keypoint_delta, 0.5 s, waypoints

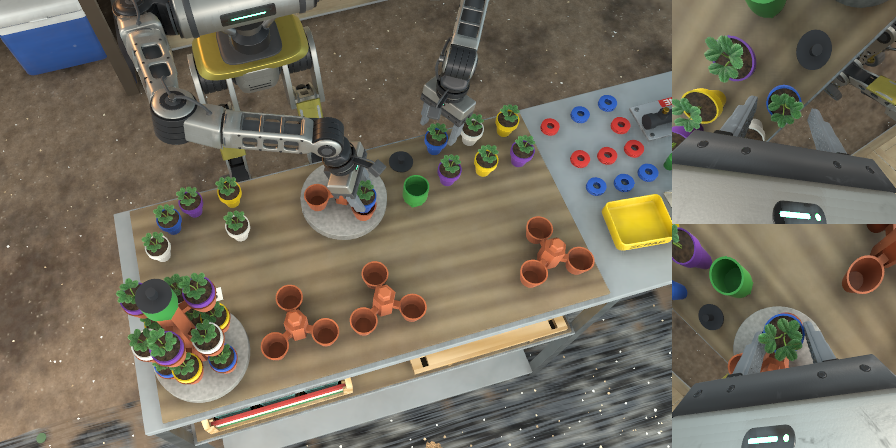R 24 1206 657, 33 94 -8, -24 0 -97, 53. L 203 1233 841, -10 99 -10, -72 0 70, 72. Base. Camera 1325, -2 90 44, 100 3 0

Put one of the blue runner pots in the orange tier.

R499528499501499497503500506 L500530499501500500501500500 B500500500
